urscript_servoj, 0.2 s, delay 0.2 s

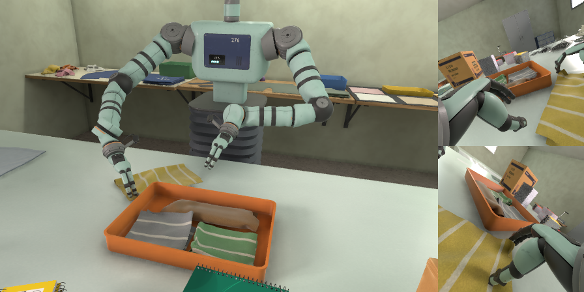R joints 45 39 -52 63 103 -35 -21, 578 -169 21, 2 28 -96, 79 58 19, 69, tips 14 -3 105, 18 77 106, 3 79 105. L joints 41 35 -73 113 12 -86 139, 442 34 77, 33 -39 -86, -94 -25 -24, 39, tips 13 -14 105, 18 -66 105, 3 -66 106. Torso joints 282. Base. Camera 1253 263 470, -90 -22 -37, -25 97 3
servoj([0.7849, 0.6841, -0.9021, 1.1015, 1.8017, -0.6050, -0.3724]) # right
rq_move(38) # right
set_thumb([0.014, -0.003, 0.105]) # right
set_index([0.018, 0.077, 0.106]) # right
set_middle([0.003, 0.079, 0.105]) # right
servoj([0.7098, 0.6145, -1.2709, 1.9690, 0.2073, -1.5032, 2.4285]) # left
rq_move(130) # left
set_thumb([0.013, -0.014, 0.105]) # left
set_index([0.018, -0.066, 0.105]) # left
set_middle([0.003, -0.066, 0.106]) # left
set_torso([0.282])
set_base([0.000, 0.000, 0.0000])

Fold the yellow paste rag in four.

servoj([0.7800, 0.6809, -0.8981, 1.1007, 1.8023, -0.5990, -0.3834]) # right
rq_move(181) # right
set_thumb([0.014, 0.027, 0.102]) # right
set_index([0.017, 0.056, 0.104]) # right
set_middle([0.003, 0.060, 0.104]) # right
servoj([0.7095, 0.6147, -1.2707, 1.9704, 0.2073, -1.5047, 2.4286]) # left
set_thumb([0.013, -0.013, 0.105]) # left
set_index([0.018, -0.065, 0.105]) # left
set_base([0.000, 0.000, 0.0001])
